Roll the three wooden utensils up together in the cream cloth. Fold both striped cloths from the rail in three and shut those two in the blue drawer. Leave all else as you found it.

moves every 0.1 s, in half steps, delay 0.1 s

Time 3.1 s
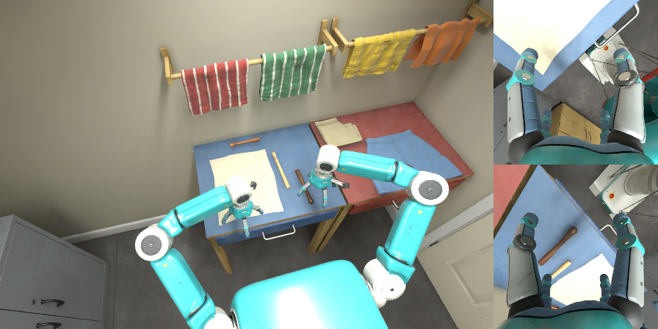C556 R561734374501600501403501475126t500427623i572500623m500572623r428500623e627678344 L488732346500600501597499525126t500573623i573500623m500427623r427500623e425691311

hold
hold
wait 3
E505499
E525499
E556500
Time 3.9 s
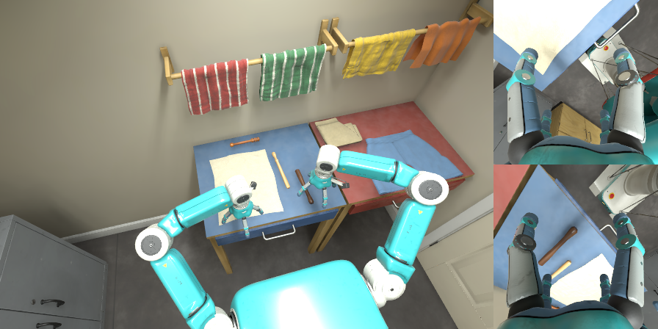C556 R561734374501600501403501475126t500427623i572500623m500572623r428500623e627678344 L488732346500600501597499525126t500573623i573500623m500427623r427500623e425691311

E590500
E617500
E631500
E628500
E609500
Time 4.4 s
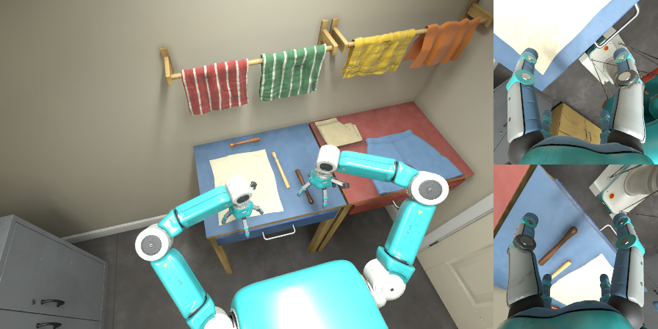C556 R561734374501600501403501475126t500427623i572500623m500572623r428500623e627678344 L488732346500600501597499525126t500573623i573500623m500427623r427500623e425691311

E576500
R500496498
hold
hold
hold
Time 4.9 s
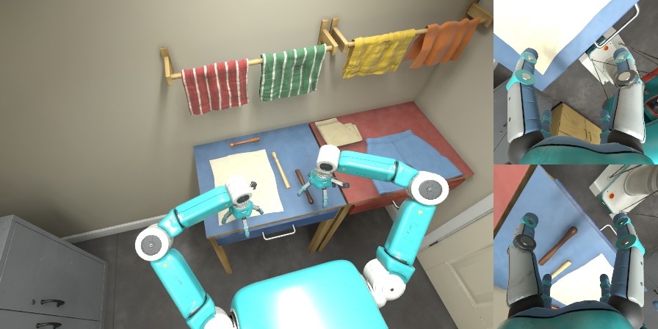C556 R561734374501600501403501475126t500427623i572500623m500572623r428500623e627678344 L488732346500600501597499525126t500573623i573500623m500427623r427500623e425691311

hold
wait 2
E508500
E530500
L501496498 E563500
E596500
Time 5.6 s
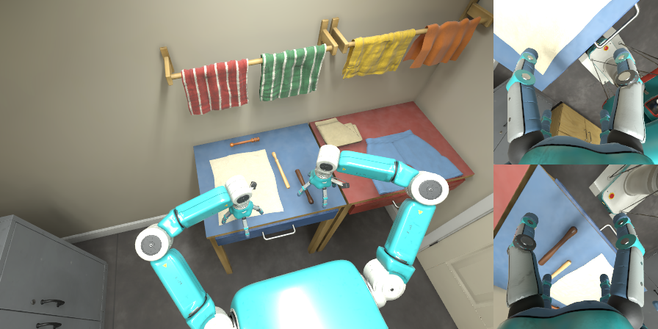C556 R561734374501600501403501475126t500427623i572500623m500572623r428500623e627678344 L488732346500600501597499525126t500573623i573500623m500427623r427500623e425691311

E621500
E633500
E628500
E608500
E575500
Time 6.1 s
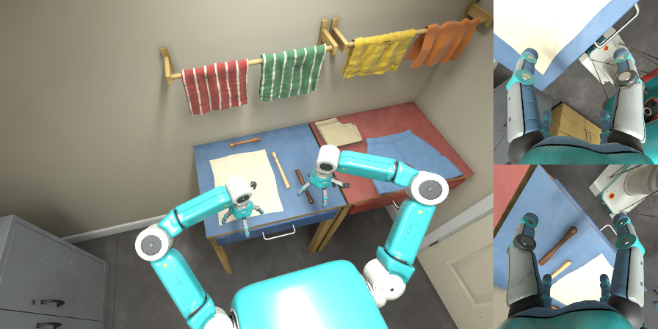C556 R561734374501600501403501475126t500427623i572500623m500572623r428500623e627678344 L488732346500600501597499525126t500573623i573500623m500427623r427500623e425691311

hold
hold
hold
hold
hold
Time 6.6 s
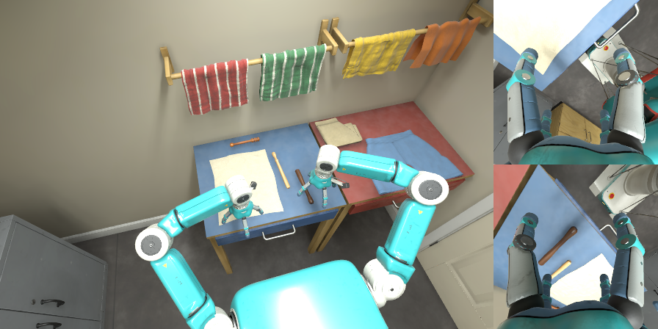C556 R561734374501600501403501475126t500427623i572500623m500572623r428500623e627678344 L488732346500600501597499525126t500573623i573500623m500427623r427500623e425691311

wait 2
E493505
E470520
E437543
E404566
E379583
E368590
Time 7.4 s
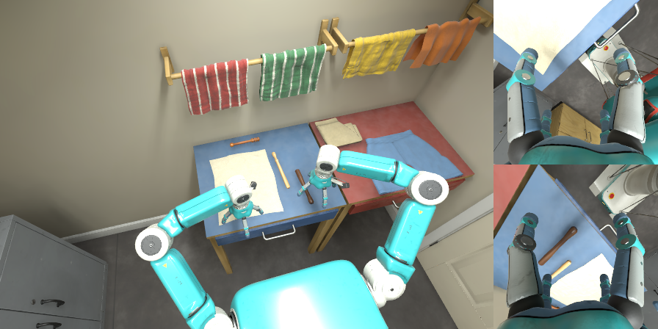C556 R561734374501600501403501475126t500427623i572500623m500572623r428500623e627678344 L488732346500600501597499525126t500573623i573500623m500427623r427500623e425691311

E372587
E391573
E424551
hold
hold
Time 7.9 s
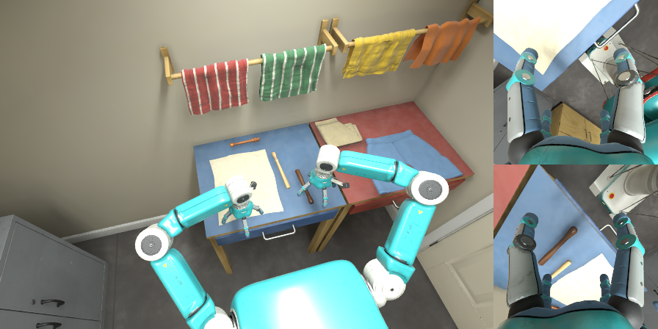C556 R561734374501600501403501475126t500427623i572500623m500572623r428500623e627678344 L488732346500600501597499525126t500573623i573500623m500427623r427500623e425691311

hold
hold
hold
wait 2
R500496498 L500496498
R500490498e501498502 L500490498e500500502
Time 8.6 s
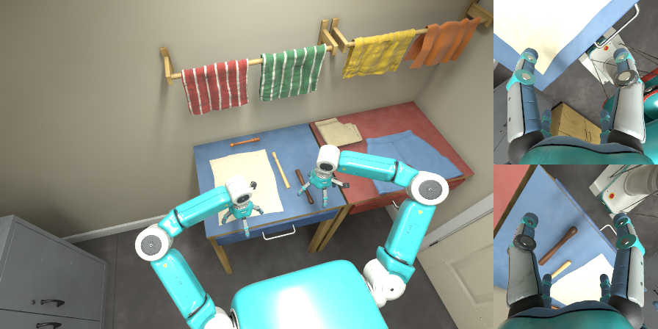C556 R561734374501600501403501475126t500427623i572500623m500572623r428500623e627678344 L488732346500600501597499525126t500573623i573500623m500427623r427500623e425691311

R500480498e503492503 L500482498e499496504
R501474496e503486503 L501474496e501488502
R501468496502500500500e502478500 L501468496e502480500
R500462498e500472498 L500462498502500500500e502474499
R500454498e500468498 L500454498e502470499
